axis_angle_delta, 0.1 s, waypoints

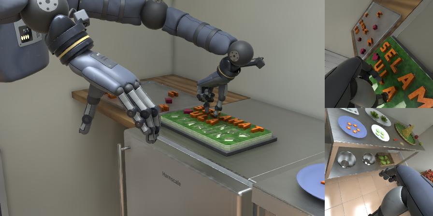R 474 -388 251, 0 0 -100, 100 0 0, 96, tips 15 -12 123, 21 106 124, 4 106 125, -13 107 122, -28 104 102. L 552 310 68, -12 -12 -99, 70 -71 0, 16, tips 16 -26 125, 15 -68 126, 7 -44 69, -10 -41 60, -22 -40 55. Base. Camera 696 -1068 510, -20 93 -30, 98 21 -2

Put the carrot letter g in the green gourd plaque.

right position: -0.1 0.1 0.1; rotation: -0.75 -0.66 -0.04 0.1
left position: -3.5 3.4 1.0; rotation: -0.35 0.31 0.89 1.1; gripper: 1.6; thumb: 0.0 0.1 0.0; index: 0.0 0.1 0.0; middle: -0.1 0.1 0.5; ring: 0.0 0.1 0.5; little: 0.0 0.1 0.3
base: 0.0 0.0 0.0
